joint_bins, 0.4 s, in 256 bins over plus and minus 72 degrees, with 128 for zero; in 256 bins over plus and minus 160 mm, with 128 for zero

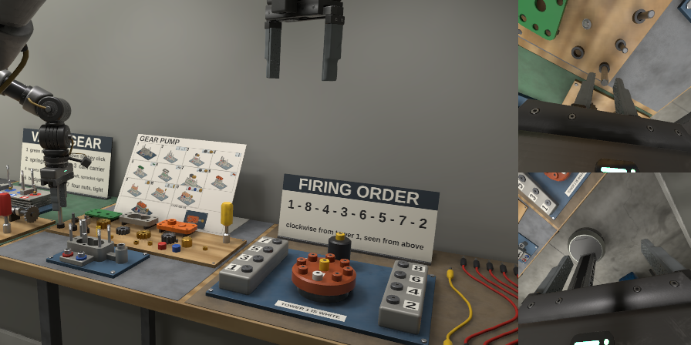R joints -30 147 39 90 -82 46 128, 499 -389 486, 0 0 -100, 0 -100 0, 110. L joints 95 74 -123 107 -62 -7 80, 381 515 71, 0 0 -100, -66 -75 0, 30. Torso joints 863. Camera 36 -891 484, 60 77 -22, 79 -61 3

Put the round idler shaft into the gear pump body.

128 128 128 128 128 128 128 255 125 127 128 126 131 127 127 70 128
